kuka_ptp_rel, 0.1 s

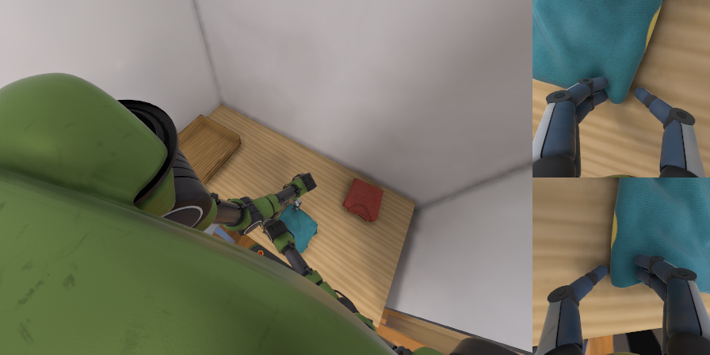R joints -65 -5 80 4 -41 140, 288 113 23, 32 -14 -94, 7 -98 18, 38, tips 0 -28 145, 12 27 146, -12 27 147. L joints -20 10 63 -22 -96 -69, 424 100 24, -22 -20 -96, -8 98 -18, 37, tips 0 28 145, 12 -27 146, -12 -27 147. Torso joints 805. Base. Camera 86 35 991, 38 25 -89, 55 -84 0

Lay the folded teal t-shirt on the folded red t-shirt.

R: PTP_REL {A1 -0.44, A2 -0.83, A3 0.95, A4 0.32, A5 0.44, A6 -0.23}
R: GRIP(32.5)
R: SET_thumb({thumb_x 0.0, thumb_y 4.1, thumb_z 0.1})
R: SET_index({index_x 0.0, index_y -4.1, index_z 0.1})
R: SET_middle({middle_x 0.0, middle_y -4.1, middle_z 0.0})
L: PTP_REL {A1 -0.49, A2 -0.95, A3 1.38, A4 -0.15, A5 -0.38, A6 0.46}
L: GRIP(32.5)
L: SET_thumb({thumb_x 0.0, thumb_y -4.0, thumb_z 0.1})
L: SET_index({index_x 0.0, index_y 4.7, index_z -0.2})
L: SET_middle({middle_x 0.0, middle_y 4.5, middle_z -0.1})
